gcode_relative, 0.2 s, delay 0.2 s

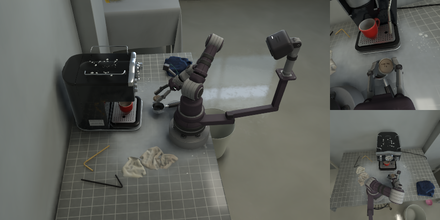R 165 118 79, -6 76 -64, 100 8 0, 36. Camera -843 165 1001, 70 -5 -71, -8 -100 0

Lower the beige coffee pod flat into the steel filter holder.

G91 G1 X-0.7 Y-0.4 Z-2.5 A0.0 B0.0 C0.0 S28.1
